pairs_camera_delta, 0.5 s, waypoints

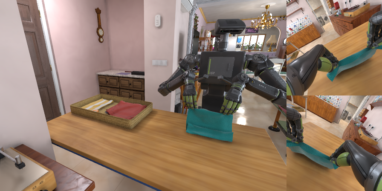R 312 68 857, 16 99 2, -40 9 -91, 0, tips 15 39 125, 22 47 124, 3 50 127, -13 47 121, -27 49 109. L 445 88 789, -31 92 25, 48 -8 87, 0, tips 16 -40 124, 22 -48 125, 4 -50 126, -12 -47 122, -27 -49 110. Base. Camera 1295, -1 -95 -31

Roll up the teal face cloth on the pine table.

R: position x=+7 y=-71 z=-6 rotation rx=+0.1 ry=-0.1 rz=+0.0 thumb thumb_x=+1 thumb_y=+15 thumb_z=-5 index index_x=-1 index_y=-5 index_z=-2 middle middle_x=+1 middle_y=-6 middle_z=-3 ring ring_x=+0 ring_y=+0 ring_z=+0 little little_x=+0 little_y=+0 little_z=+0 | L: position x=+6 y=-73 z=-6 rotation rx=+0.0 ry=+0.1 rz=-0.1 grip=+1 thumb thumb_x=+0 thumb_y=-11 thumb_z=-4 index index_x=-1 index_y=+6 index_z=-2 middle middle_x=+1 middle_y=+4 middle_z=-3 ring ring_x=+0 ring_y=-1 ring_z=-1 little little_x=+0 little_y=-1 little_z=+0
